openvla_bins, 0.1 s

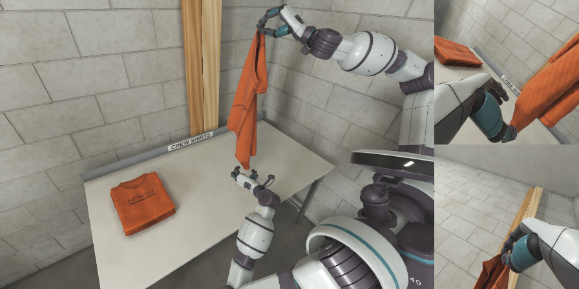R 183 -471 806, -73 -8 68, -26 -88 -39, 0, tips 23 54 151, 31 70 154, 6 67 153. L 163 149 1137, 15 -33 93, 99 12 -12, 64, tips 21 -16 153, 30 -100 155, 6 -101 154. Base. Camera 1004, 2 -79 -61

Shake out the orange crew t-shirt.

128 128 128 128 128 128 0 128 128 128 128 128 128 128 128 128 129 126 135 128 128 128 138 128 128 128 128 128 128 128 128 128 128 128 128
